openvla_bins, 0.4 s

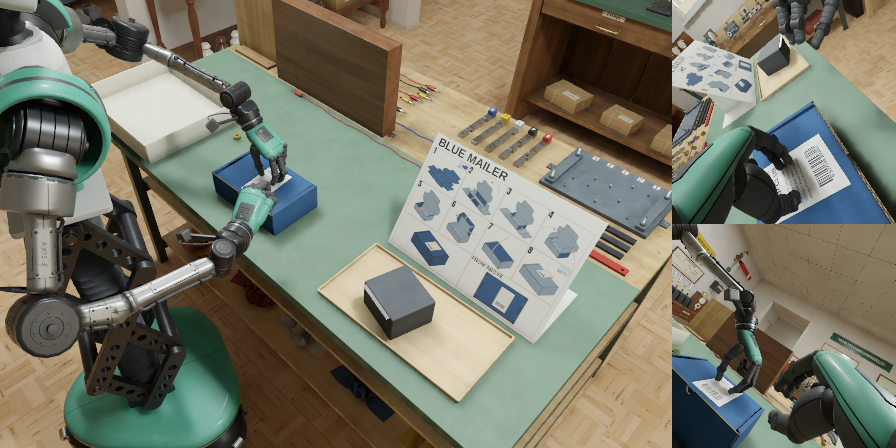R -171 -49 1266, 24 -6 97, 21 -97 -11, 23, tips 16 28 125, 24 65 126, 6 65 125, -10 40 66, -21 39 59. L -177 -127 1451, -1 70 72, -79 -45 42, 33, tips 15 -23 124, 24 -70 125, 7 -71 126, -10 -40 66, -22 -39 60. Base. Camera 1847, 0 -71 -71

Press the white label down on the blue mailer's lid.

128 128 128 128 128 128 61 128 128 128 128 128 128 128 128 128 128 128 128 128 128 128 128 132 132 129 128 129 86 128 128 128 128 128 128 128 128 128 128 128 128 128 128 128 128 128 128
